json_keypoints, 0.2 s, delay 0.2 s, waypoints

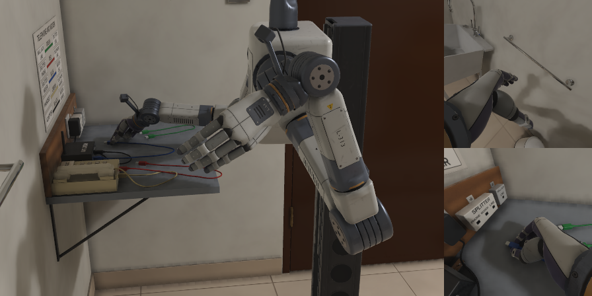R 613 -546 793, 67 12 -73, 18 -98 0, 3, tips 16 33 124, 16 58 125, 7 44 67, -10 41 59, -21 40 54. L 241 502 1167, 72 -39 -57, -43 -90 8, 96, tips 15 12 123, 21 -106 124, 4 -106 125, -13 -107 122, -28 -104 102. Base. Camera 202 1430 1499, 0 -94 -35, -100 0 -2
{"right": {"points": [532.2, -560.3, 881.1, 610.9, -534.2, 793.5, 614.9, -556.9, 793.4], "thumb": [15.8, 32.9, 124.1], "index": [15.7, 58.4, 125.5], "middle": [6.7, 43.6, 66.8], "ring": [-9.6, 40.6, 59.3], "little": [-21.1, 40.1, 53.9]}, "left": {"points": [155.3, 549.2, 1236.0, 216.4, 449.7, 1171.7, 266.4, 554.0, 1162.5], "thumb": [15.0, 12.0, 123.1], "index": [21.1, -105.6, 124.2], "middle": [4.0, -106.2, 125.3], "ring": [-12.6, -106.9, 121.5], "little": [-28.1, -104.4, 102.2]}, "base": [0.0, 0.0, 0.000]}

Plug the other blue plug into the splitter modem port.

{"right": {"points": [562.5, -579.8, 921.5, 641.1, -555.8, 833.5, 644.6, -575.5, 833.5], "thumb": [15.9, 38.1, 123.0], "index": [16.2, 53.7, 124.1], "middle": [6.7, 44.5, 67.0], "ring": [-9.7, 41.7, 58.6], "little": [-20.7, 40.2, 53.9]}, "left": {"points": [155.7, 548.9, 1235.7, 216.7, 449.5, 1171.4, 266.7, 553.7, 1162.2]}, "base": [0.0, 0.1, 0.000]}
